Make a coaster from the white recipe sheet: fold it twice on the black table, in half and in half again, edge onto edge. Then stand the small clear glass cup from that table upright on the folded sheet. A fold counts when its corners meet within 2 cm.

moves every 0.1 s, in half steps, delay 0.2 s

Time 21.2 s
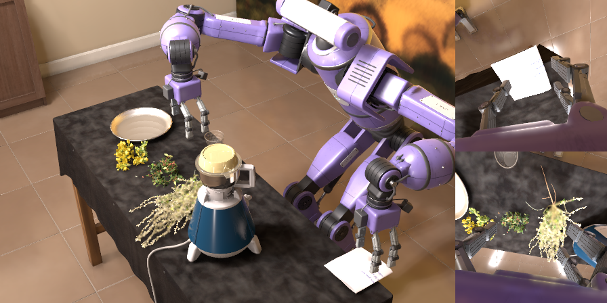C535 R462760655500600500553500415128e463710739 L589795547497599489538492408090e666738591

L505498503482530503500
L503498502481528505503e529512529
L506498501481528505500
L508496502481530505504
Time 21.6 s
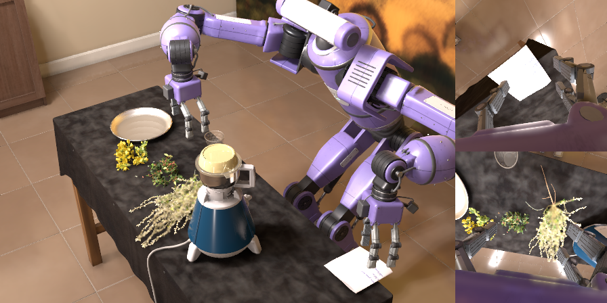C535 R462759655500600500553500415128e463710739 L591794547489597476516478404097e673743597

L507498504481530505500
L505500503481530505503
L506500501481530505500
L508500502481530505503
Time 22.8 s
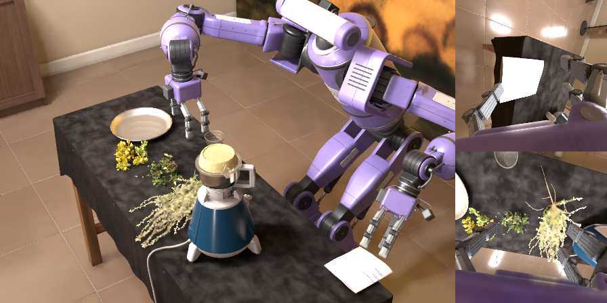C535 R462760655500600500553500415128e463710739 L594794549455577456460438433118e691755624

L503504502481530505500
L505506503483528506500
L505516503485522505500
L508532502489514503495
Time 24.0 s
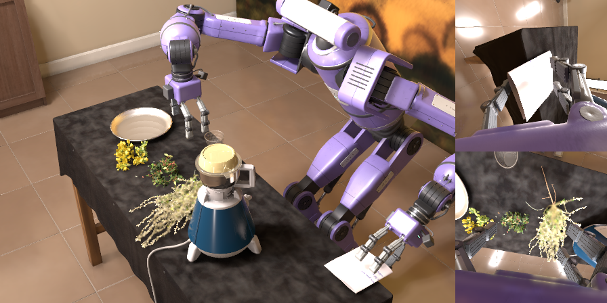C535 R462760655500600500553500415128e463710739 L594810548435564460446423466084e692766634

L497516498
L497514498500500500494
L497512498
L498512499
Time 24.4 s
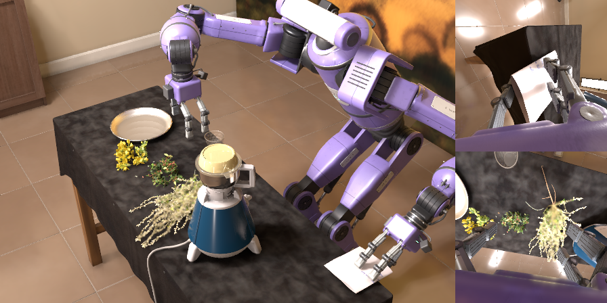C535 R462759655500600500553500415128e463710739 L593814548435565460445424466063e691768633

L498510499
L500510500
L498510499
L498510499501500498497
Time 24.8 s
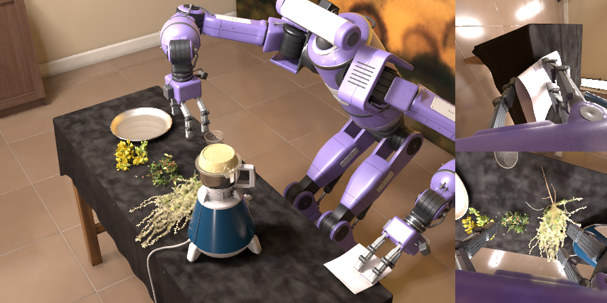C535 R462759655500600500553500415128e463710739 L592816547434564459446423467058e690769633

hold
hold
hold
hold
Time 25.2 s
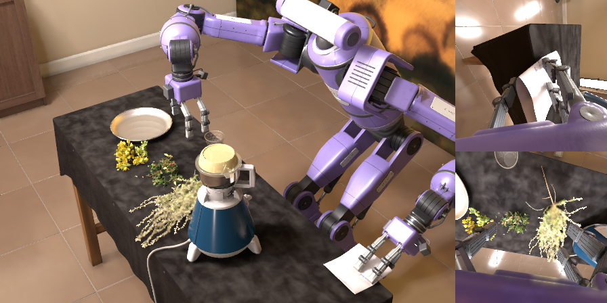C535 R462759655500600500553500415128e463710739 L592816547434563459447422467059e690770634

hold
hold
L500506500508500486487
L498500499515500474481e493466449
L498500499520500467500
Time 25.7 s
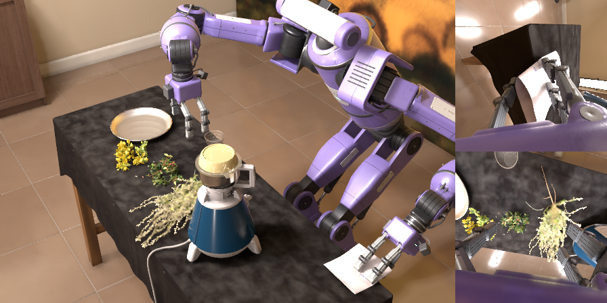C535 R462759656500600500553500415128e463710739 L592816547434563459446423467055e690770634

L500504500522500464490
L498504499523500462490
L498506499524500463494
L498504499523500462500
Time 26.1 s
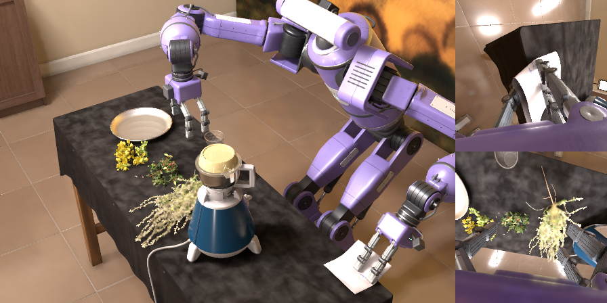C535 R462759656500600500553500415128e463710739 L591812546448579468432439458032e688761622

L498504499523500462500
L497504498523500462500
L495504497523500462500
L495504497522500464500
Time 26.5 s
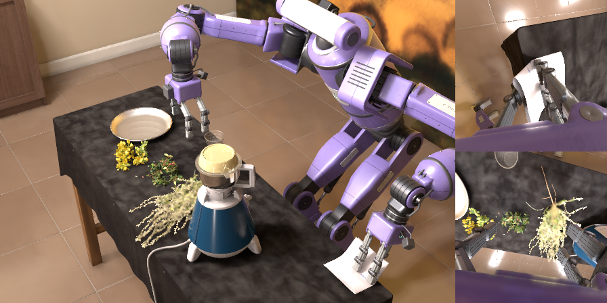C535 R462759655500600500553500415128e463710739 L590810546470593481421464451028e680748605

L495504497522500464500
L495504497523500462500
L495504497521500466490
L493508496513500478500
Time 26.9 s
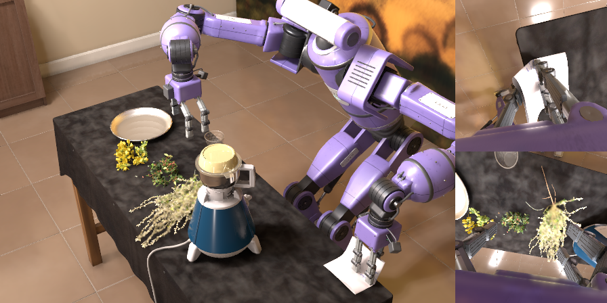C535 R462759655500600500553500415128e463710739 L588809545495600496415493447028e666736591

L493510496505500491490
L496512495502500497490
L497510498501500498491
L498510499501500498492
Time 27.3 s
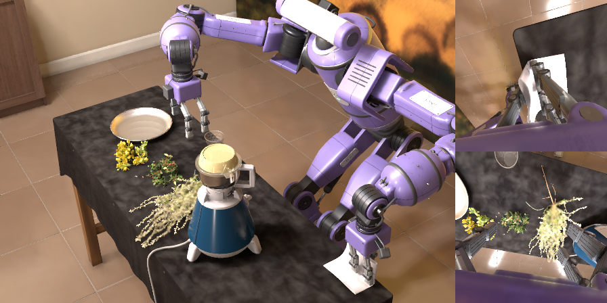C535 R462759655500600500553500415128e463710739 L586808544507600504415508447015e653727583

L498508503501498498500
L489506519501486498506
L474506536501472498500
L466506545500466500500
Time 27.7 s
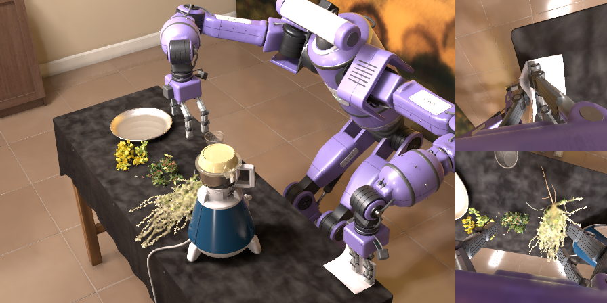C535 R462759655500600500553500415128e463710739 L585809544507600504417508446004e651726582

L463506546500466500500
L463506546502466501500
L465506547503466499500
L465506547503466499500
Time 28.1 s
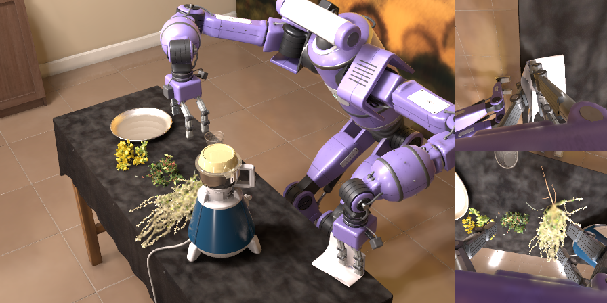C535 R462759655500600500553500415128e463710739 L578808553506600506433508427010e649724581

L465506547502466501500
L465506547500466500500
L465506547501466498500
L465506547503466499500
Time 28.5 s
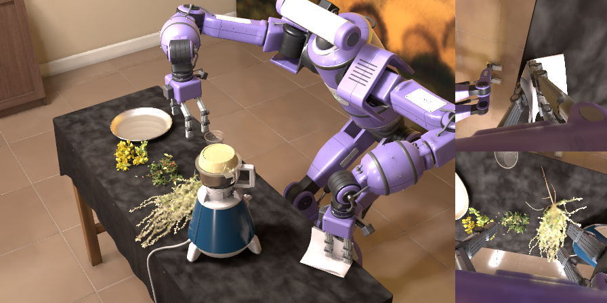C535 R462759655500600500553500415128e463710739 L571808562504600507454508412010e646722580

L465506547502466501500
L465506547502466501500
L465506547503466499500
L466506545503466499500
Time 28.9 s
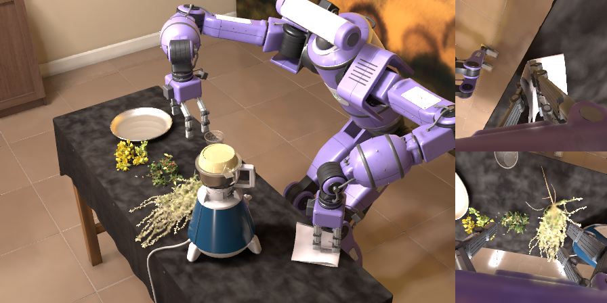C535 R462759655500600500553500415128e463710739 L563808571502600507479507403010e640718579

L465506547503466499500
L467506548503466499500
L467506548502466501497e462478498
L466506545502466501509e461480500
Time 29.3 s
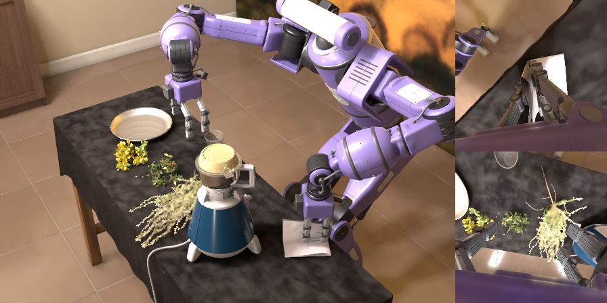C535 R462759655500600500553500415128e463710739 L555808581500600508505508400010e632711578

L466506545503466499500e453476500
L465506547504466500500e452476502
L465506547502466501500
L465506547502466501500
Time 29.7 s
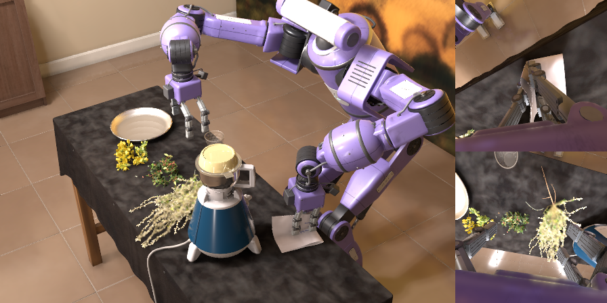C535 R462759655500600500553500415128e463710739 L548808590498600507530508405005e623706578

L467506543502470501525
L477506531502482501500
L489508519503494502534
L492510514
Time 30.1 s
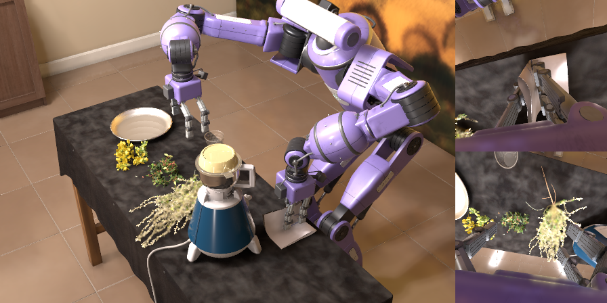C535 R462759655500600500553500415128e463710739 L541808599496600506551507415026e613700579

L492510514502500501523
L491508515
L491508515502500501524
L491506518
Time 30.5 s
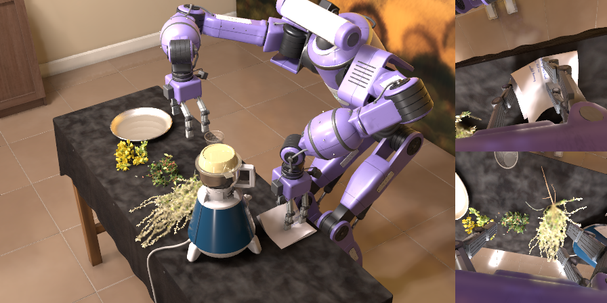C535 R462759655500600500553500415128e463710739 L538808602496600506553507415067e608698580

L491506518
L491506518
L491508515
L493508512
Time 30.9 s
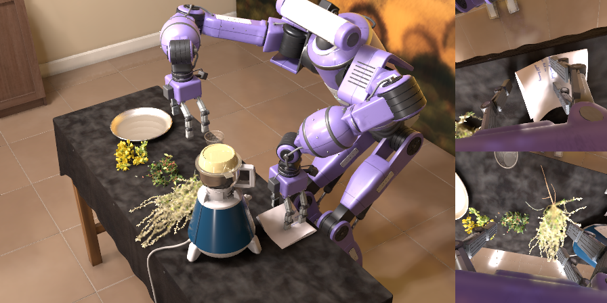C535 R462759655500600500553500415128e463710739 L536808606496600506553507415086e604697581

hold
hold
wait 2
L498494503505500503509
L499480502505500503523
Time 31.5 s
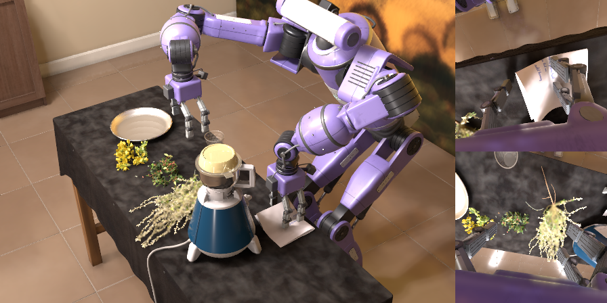C535 R462759655500600500553500415128e463710739 L536809607497600505553506415087e601696582

L504472498503502502500
L509472493502504501538
L510484487
L510498483500502500525
